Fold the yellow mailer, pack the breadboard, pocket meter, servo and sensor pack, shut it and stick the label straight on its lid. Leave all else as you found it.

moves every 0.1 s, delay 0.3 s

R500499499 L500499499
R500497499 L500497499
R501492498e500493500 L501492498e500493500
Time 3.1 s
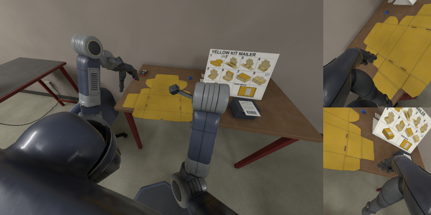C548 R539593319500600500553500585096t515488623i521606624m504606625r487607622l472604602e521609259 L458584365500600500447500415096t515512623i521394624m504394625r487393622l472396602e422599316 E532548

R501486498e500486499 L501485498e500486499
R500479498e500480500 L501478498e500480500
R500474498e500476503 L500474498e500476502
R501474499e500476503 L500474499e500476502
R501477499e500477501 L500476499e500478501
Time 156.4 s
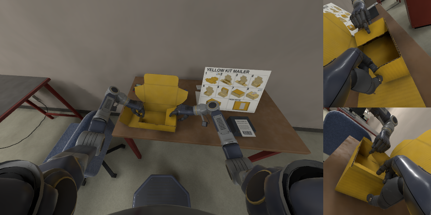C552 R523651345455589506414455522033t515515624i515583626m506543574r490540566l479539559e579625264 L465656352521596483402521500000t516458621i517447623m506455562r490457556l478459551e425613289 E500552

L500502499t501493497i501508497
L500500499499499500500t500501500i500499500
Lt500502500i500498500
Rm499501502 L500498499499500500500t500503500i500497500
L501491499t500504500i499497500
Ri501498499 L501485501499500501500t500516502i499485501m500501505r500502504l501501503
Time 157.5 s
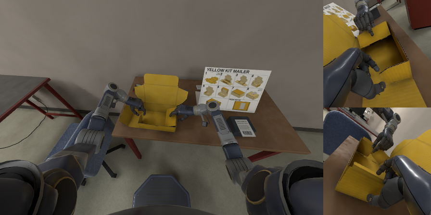C552 R523651345455589506414454522033t515515624i516582625m506544574r490540566l479539559e579625264 L464651353520596480402520498020t515477624i515428625m507456568r490458559l478460553e425611290 E500552

Ri500497501 Lr500500502
Lr500500502
Li500499500l501500502
Lr500501501
L500498499501498500500t500496500i500503500r500501501
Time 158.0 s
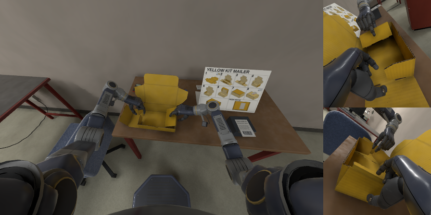C552 R523651345455589506414454522032t515515624i515582625m506543574r490540566l479539559e579625264 L463649354520596480402520498027t515483624i515424625m507456574r490459564l478461558e425609292 E500552

Ri499498500 L499491499502492502500t500490499i501509499m500500499r500501500l500500499
L497485499503485503500t500497500i500503500m499500500l500500501e491514480
L497484500504482503500t500497501i500503501
L496486502504482503500t500498501i500502501m500500501r500500501l500500501
L494490507504482503500t500496500i500504500
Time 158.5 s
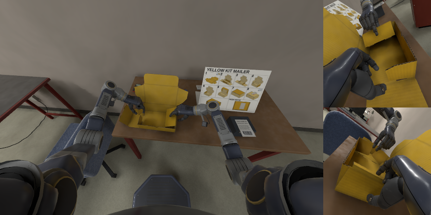C552 R522651345455589506414454522032t515515624i515581626m506543574r490540566l479539559e579625264 L463647354520597483402518491019t515477624i515429624m506456574r490460566l479461559e424611290 E500552

Ri500498499 L492494510504482503500t500494500i500509500
L491497512504482503500t500494500i500505500
L492498513505482504500t500495500i500505500
R499505499 L492499513505481504500t500495500i501506500
R499506498 L493504511504481503500t500495500
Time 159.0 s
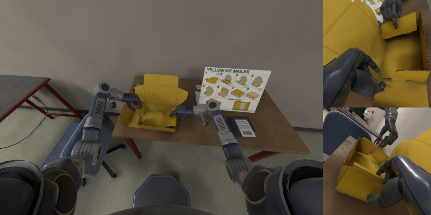C552 R523651345455589506414454522032t515515624i515581625m506543574r490540566l479539559e579625264 L459641358517598498410515459011t515472625i515435626m506457574r490460566l478461560e422618280 E500552

R499507498i501499500 L495518507503482502500t500495500i501506500
R499508499 L500528502502484502500t500494500i500506500
L510519493501489501500t500494500i500506500
L520505487500493500500t500494499i501505499
Rm501499503 L525499487501493499500t500494498i501507498m500500499r500500499l501500499
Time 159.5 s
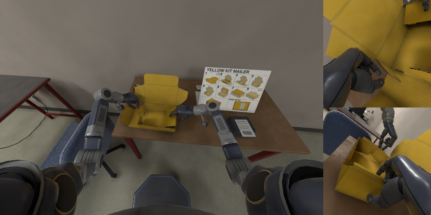C552 R523651345454589506414454522032t515515624i515582625m506544574r490540566l479539559e579625264 L456646365511599509428514432000t515464625i516443626m506456575r490460566l478461560e425623273 E500552

Ri500498501 L527500491504491498500t501482493i503518492m500500497r500500497l501500498
L527501496506489496500t503471486i506530485l501500497
L525502500509487494500t505464480i507536478m500500497r500500497
L522504504511486493500m500500497r500500497l501500497
L520505507512486494500m500500497r500500497
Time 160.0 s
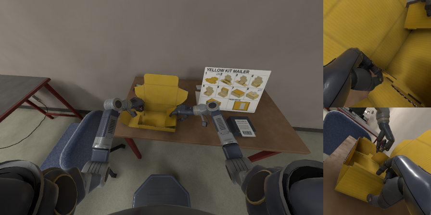C552 R522651345454589507414454522032t515515624i515582625m507544573r490540566l479539559e579625265 L467649360511598515441518421000t515458624i519449625m506456572r490460564l479461559e432629263 E500552

L517505510511487495500m500500497r500500497l501500498
Rm499499503 L514504511510489495500m500500497r500499497l500500498
L511504512508491497500t510467481i507534478m500500497l500500498
Rm499498503 L508504511506493498500m500500497r500499498l500499498
Ri500499499 L504501507t510481490i503513491m500500497r500499498
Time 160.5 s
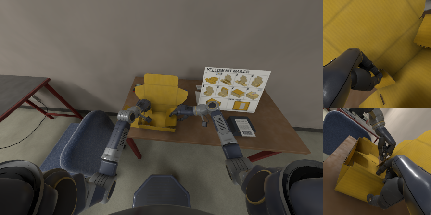C552 R522651345454589507414454521032t515515624i515581626m507544574r490540566l479539559e579625265 L478651365515592537466540415000t510455623i517451625m506456568r490460560l479461555e440633252 E500552

L499499500500500500500t509488495i502507496m500500498l500499499
Rm500499503 L493497491495506502500t508492498i501503499r499498499l500499499
L487494485491512504500t508494498i501502499m500501500r499499500l500499500
L483491485489515505500t508499500i500498500m500502502r500501502l500500502
Ri499499500 L482489487489516506500t507509503i498488503m500500504r500502506l500501503
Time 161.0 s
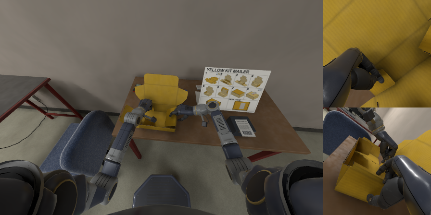C552 R522651345454589507414454522032t515515624i515582625m506543574r490540566l479539559e579625265 L481652368515589543472545415000t509446619i519464619m506454565r490459557l479460552e441633252 E500552

L481487489489516506500t506515505i497481506m500501507r500501505l501502506
R500508498 L481485491489516506500t506515504i496480506m500500505
Ri500499501m500500503 L483484495491517506500t506516504i496479506m500501505r500500502l500500503e477487530
L486484498492518506500t507514504i497482505r500500502l500500502
L489485499493518507500r500500502
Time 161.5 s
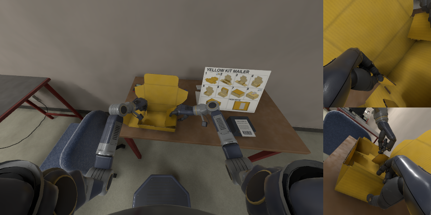C552 R522651345455589507414454521032t515515624i514582625m506543574r490540566l479539559e579625265 L471647360514597521446525420000t508451620i519460620m506456571r490460562l479461557e436631257 E500552

L492487499493517506500t502506501i499494501r500500502
Ri501498500 L495493499494517502500t501505500i500495500
L497499498495518497500t500504500
L498503498496518495500t500505500i499495500
L499505498496518495500t500504500i499495500
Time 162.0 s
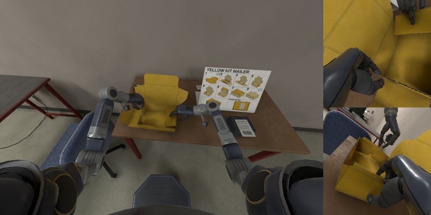C552 R523651345454589507414454521032t515515624i514582626m506543574r490540566l479539559e579625264 L465639358507600504421508439005t515468624i515439626m506457574r490460565l478461560e426623273 E500552

Rm501499502 L499506497496518495500t500506500i499494500
Ri500498499 L500507497496518494500i500496500
L501508497496517494500t500506500i500494500
Rm500499502 L500508497496517495500i500496500
L500508497496518495500t500506500i500494500
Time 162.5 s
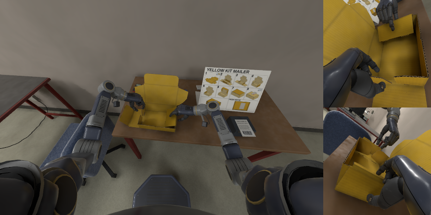C552 R523651345454589507414454522032t515515624i515582626m507543574r490540566l479539559e579625264 L464642356515599493406512469016t515475624i515431625m506457574r490460566l478461560e423617282 E500552

L501507497497516495500
Rm499499502 L501504498498509497500
L500501499499503499500
hold
Ri500498501
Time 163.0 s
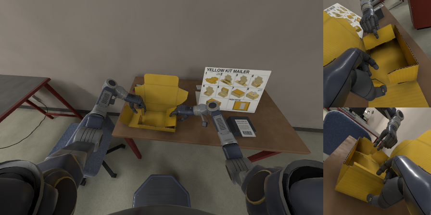C552 R523651345455589507414454521032t515515624i515582625m507543574r490540566l479539559e579625264 L465646354520596481402520497027t515482624i515424625m506457574r490460566l478461560e424609292 E500552

L500501499499500501500t500495500i500505500
L500506499495500501500
L501510499492500501500t500495500i500505500
R499507498m500500502 L501512500490500501500t500496500i500505500
R499506498 L501512500491500501500t500497500i500505500
R499505498 L500510499495500501500t500497500i500504500
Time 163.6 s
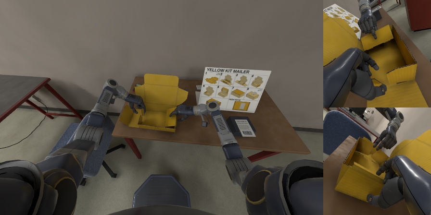C552 R523651345455589507414454522032t515515624i515581626m506543574r490540566l479539559e579625264 L464647354520595477402520498022t515479624i515427625m506457574r490460566l478461560e425607294 E500552

R500504498 L500509498t500497499i500504499
L499510496t502486497i502515496m500500498r500500499l501500498
R499504499i501499499m501499502 L499511494t502476492i503524491m500500497r500500497l501500497
L499512494t502477492i503522491m500500497
L499512494t499511503i498486504m500500502r500500502l500500502
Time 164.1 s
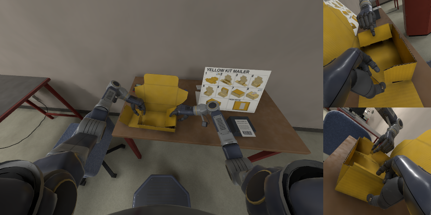C552 R523651345455589506414454522032t515515624i515582626m506543574r490540566l479539559e579625264 L465651354519592466402519496014t515474624i515433625m506457574r490460565l478461560e427603299 E500552

Rm500500502 L498511494m500500502r500499505l500500502
L498511494i498485505m500500502r500499506
L499511496i499493502r500499506l500500501
Ri500499500m499501502 L500510497
L500510498496500502500r501500505
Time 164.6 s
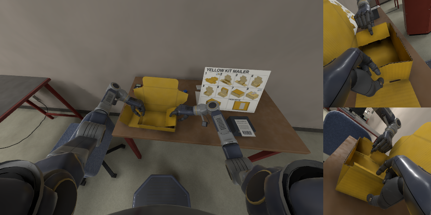C552 R523651345455589506414454522032t515515624i516581625m507543574r490540566l479539559e579625265 L464653352519593468402519496005t516468623i515438624m506457574r490460562l478461558e426606296 E500552

Ll501500500
Ri499499501 Li501502499
Rm500500501 Li501504499
Li501505499
Lt500509500i501496499
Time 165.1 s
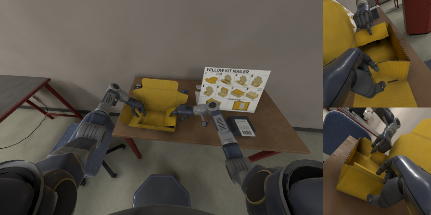C552 R523651345455589506414454522032t515515624i516582625m506543574r490540566l479539559e579625265 L464653352519593468402519496015t515473624i514429626m506457574r490460567l478461559e426607296 E500552

Lt500510500i502493499r500500502
hold
Li501497500r500500501
Lt500507500i501492500
Ri500499499 Lt500511501i500487500
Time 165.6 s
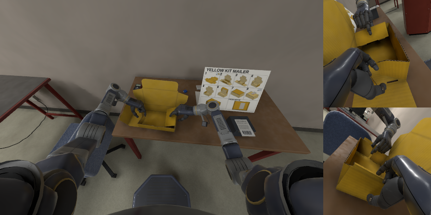C552 R523651345455589506414454522032t515515624i515582626m506543574r490540566l479539559e579625265 L464654352519593468402519496024t515479624i515425625m506457574r490460567l479461559e426607296 E500552

Li500491500
Lt500505500i499498500
Li499502500r500499501
Ri501499500
hold
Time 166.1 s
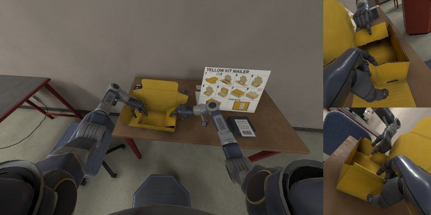C552 R523651345455589506414454522032t515515624i515582625m506543574r490540566l479539559e579625265 L464654352519593468402519497043t515492625i516411625m506457574r490460567l479461559e426607296 E500552

Li500501500
Lr501500501
hold
hold
Ri500499501
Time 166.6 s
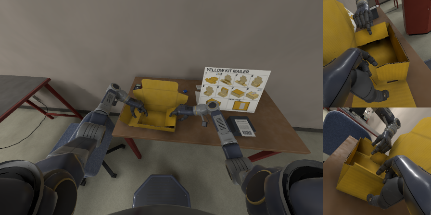C552 R523651345455589506414454522032t515515624i515582625m506543574r490540566l479539559e579625265 L464654352519593468402519497043t515493624i515413625m506457574r490460566l479461559e426606296 E500552

Lt500499500i500503500r500500502
L500508498496500501500t500490500i500506500r499500501
L500507499495500501500t500489500i500508500
L500507499494500502500t500489500i500513500
L500507499t500491500i500512500
L500507499495499501500t500492500i500511500
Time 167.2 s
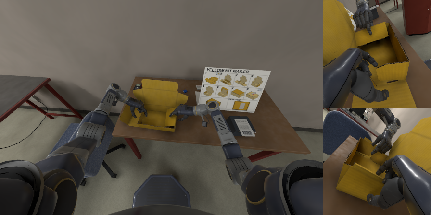C552 R523651345455589506414454522032t515515624i515582626m506543574r490540566l479539559e579625265 L464654352519593468402519497039t515490624i515417625m506457574r490460565l479461559e426606296 E500552

L500507499496499501500t500491500i500511500
Ri499499499 Lt500490500i501511500
Lt500490500i500505500
Lt500496500i500504500
Li500501500
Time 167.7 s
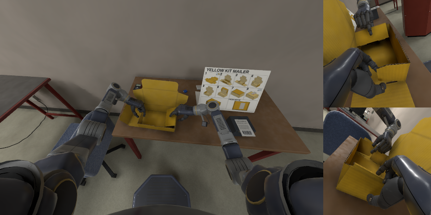C552 R523651345455589506414454522032t515515624i515582626m506543574r490540566l479539559e579625265 L464653352519592465402519496014t515475625i515434625m506457574r490460565l479461559e427605298 E500552

Lt501492497i502510497m500500499r501500500l500500499
Lt501483494i503518494m500500497r500499498l500500498
Ri501500500m501500502 Lt502476490i504524489r500500497l501500497
Lt504469484i506528483m500500497r500500497
Lm500500497r500500497l501499497
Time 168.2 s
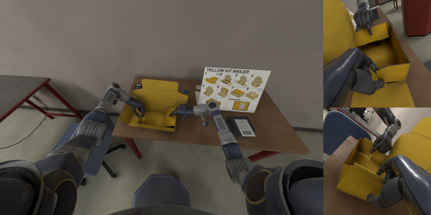C552 R523651345455589506414454522032t515515624i514582625m506543574r490540566l479539559e579625265 L464653352519592465402518496000t515465624i516444625m506457574r490460564l479461559e427605298 E500552

Li506528483m500500497r500499497
Rm500499502 Lt504469484m500500497l500499498
Lm500500497r500499498l500499498
Lm500500497r500499498l500499498
Rm499500502
